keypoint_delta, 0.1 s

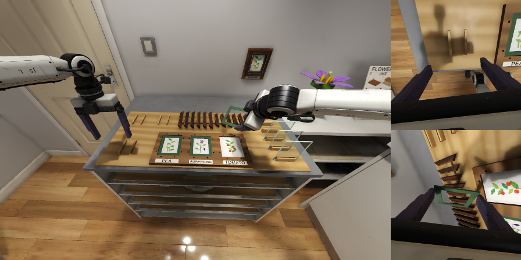R 212 354 460, -1 73 68, -47 60 -64, 99. L -335 377 374, 1 99 -10, 100 0 6, 115. Base. Head 3 43. Camera 502, 0 68 73, 100 0 0

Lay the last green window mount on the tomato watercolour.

R488521469525523476473478521 L500500500 B500500500
